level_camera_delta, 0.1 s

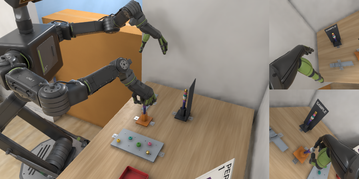R 38 630 813, 0 100 0, 98 0 -20, 9, tips 18 30 107, 18 62 108, 7 45 65, -10 42 57, -22 41 52. L 85 469 1042, 0 100 0, -99 0 14, 96, tips 15 12 123, 21 -106 124, 4 -106 125, -13 -107 122, -28 -104 102. Base. Camera 1515, -1 56 83, 100 1 0

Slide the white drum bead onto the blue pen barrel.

R492501465499501500507t499496500i499506499m500499505r500500502l500500502 L500500500500500500500 B500500500
